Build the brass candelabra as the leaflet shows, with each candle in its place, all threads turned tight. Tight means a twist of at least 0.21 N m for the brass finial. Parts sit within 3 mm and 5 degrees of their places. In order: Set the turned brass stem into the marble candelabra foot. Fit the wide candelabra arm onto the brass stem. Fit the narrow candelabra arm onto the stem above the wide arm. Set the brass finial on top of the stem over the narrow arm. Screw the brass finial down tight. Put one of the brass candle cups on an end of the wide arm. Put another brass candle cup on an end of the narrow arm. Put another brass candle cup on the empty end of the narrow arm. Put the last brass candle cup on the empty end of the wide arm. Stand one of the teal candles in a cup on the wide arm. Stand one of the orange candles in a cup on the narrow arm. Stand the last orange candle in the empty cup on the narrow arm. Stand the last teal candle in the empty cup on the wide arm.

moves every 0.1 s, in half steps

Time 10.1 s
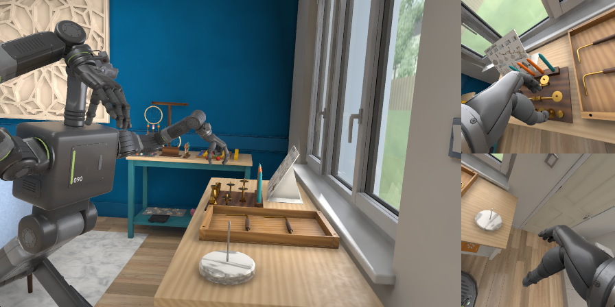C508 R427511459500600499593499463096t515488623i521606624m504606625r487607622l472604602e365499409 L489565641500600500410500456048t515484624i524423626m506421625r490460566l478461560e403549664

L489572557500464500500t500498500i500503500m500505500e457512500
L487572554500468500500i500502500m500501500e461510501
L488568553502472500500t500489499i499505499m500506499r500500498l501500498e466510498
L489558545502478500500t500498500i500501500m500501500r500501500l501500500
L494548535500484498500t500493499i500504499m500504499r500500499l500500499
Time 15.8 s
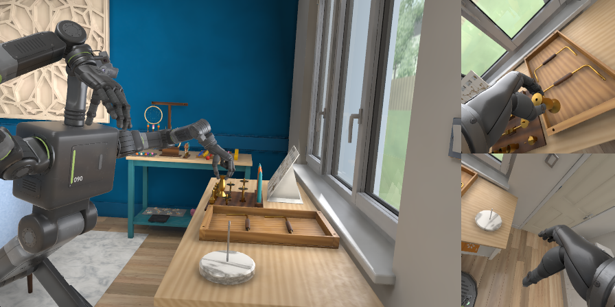C508 R427511459500600499593499463096t515488623i521606624m504606625r487607622l472604602e365499409 L496572598500600500400500506018t515469624i524438625m507436625r490457556l478458551e421541660

L505490382500528500500
L504488380498526500500
L503488382498524500500
L503486382500524500500e581464445
L505486384500524500500e578462440
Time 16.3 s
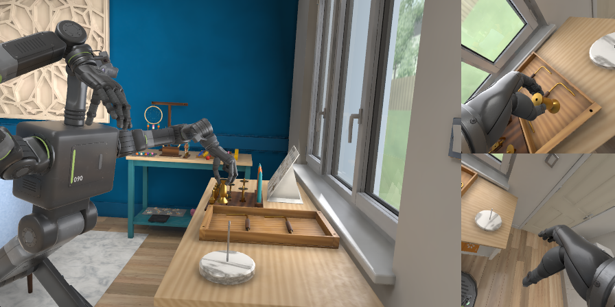C508 R427511459500600499593499463096t515488623i521606624m504606625r487607622l472604602e365498409 L498570569500600500404499527018t515469624i524438625m507436625r490457556l478458551e442533649

L505484384500524500500e576460432
L505484384500522500500
L505480382499522498500t501492498i499503499m499507497
L505480384498522500500
L505480384498520500500
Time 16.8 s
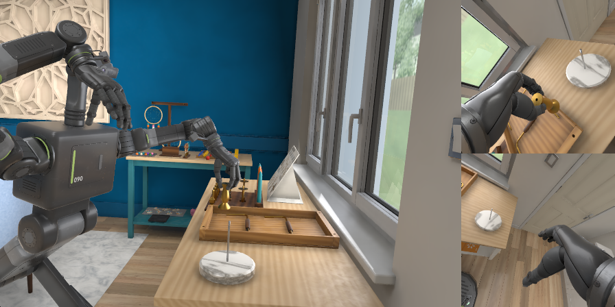C508 R427511458500600499593499463096t515488623i521606624m504606625r487607622l472604602e365499409 L500567540499600500411499546017t516469624i523438625m506436625r490457556l478458551e460525630

L506476386498520500500e549474407
L506474386499520498500e541472407
L508472387500518498500e535474405
L508474389500518498500e529478404
L508474397498516500500
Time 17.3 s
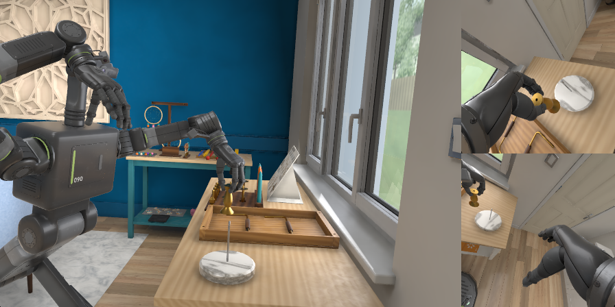C508 R427511458500600499593499463096t515488623i521606624m504606625r487607622l472604602e365499409 L503562514500600501419499558017t516469624i523438625m506436625r490457556l478458551e470519607

L508474407498514500500
L506476423498512500500
L504482439500510498500
L504488456
L503492470498504500500
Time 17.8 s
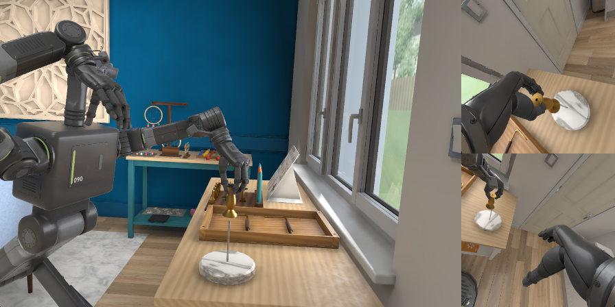C508 R427511458500600499593499463096t515488623i521606624m504606625r487607622l472604602e365499409 L505558494500600501425499566017t516469624i523438625m506436625r490457556l478458551e473518589

L502496482
L500498492
hold
hold
hold
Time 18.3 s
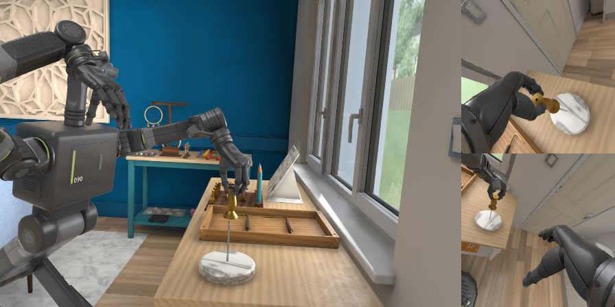C508 R427511458500600499593499463096t515488623i521606624m504606625r487607622l472604602e365499409 L505558492500600500425500566017t516469624i523438625m506436625r490457556l478458551e473518587

Lt499492498m500506498
hold
L497496505
hold
hold
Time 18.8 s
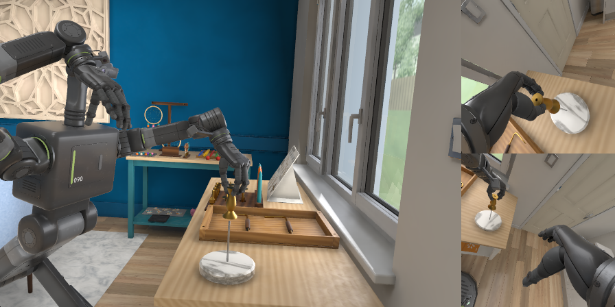C508 R427511458500600499593499463096t515488623i521606624m504606625r487607622l472604602e365499409 L505559493500600500425500566017t515470624i523438625m506436625r490457556l478458551e473518587

hold
hold
hold
hold
hold
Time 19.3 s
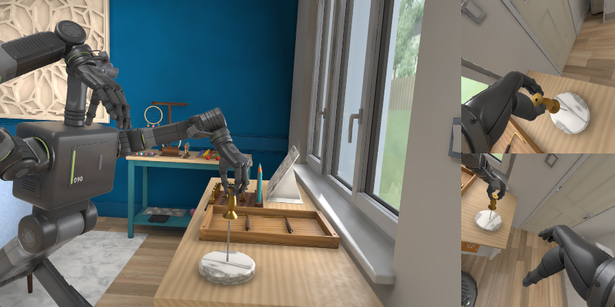C508 R427511458500600499593499463096t515488623i521606624m504606625r487607622l472604602e365499409 L505559493500600500425500566017t515470624i523438625m506436625r490457556l478458551e473518587

hold
L497496503
L495500503499500498500
L493504504499500496500
L491506504497500493500
L493506503
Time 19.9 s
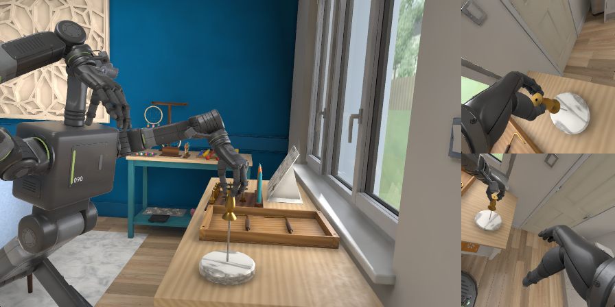C508 R427511458500600499593499463096t515488623i521606624m504606625r487607622l472604602e365499409 L504560493502600499425502566017t515470624i523438625m506436625r490457556l478458551e474519588

L495506503
L498508501
L500508502
L500508502
L498504501e500500502
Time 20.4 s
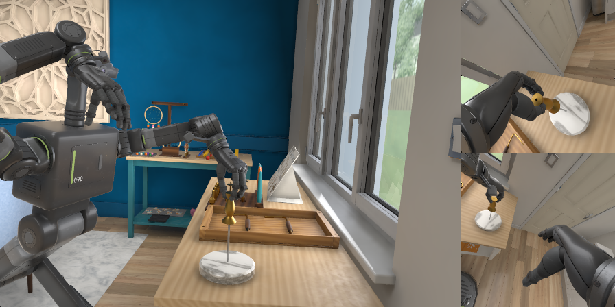C508 R427511458500600499593499463096t515488623i521606624m504606625r487607622l472604602e365499409 L504563493503600499425503566017t515470624i523438625m506436625r490457556l478458551e474520589

Le499494498
hold
hold
hold
L500518502
